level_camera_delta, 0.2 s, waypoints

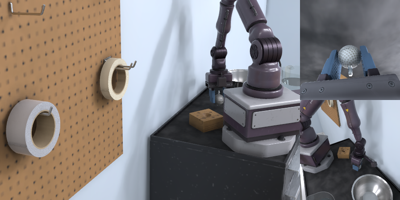R 271 685 1835, 4 99 -12, 99 -2 16, 41. Camera 725, 0 35 94, 100 0 0

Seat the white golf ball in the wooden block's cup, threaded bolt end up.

R495462487500500500491
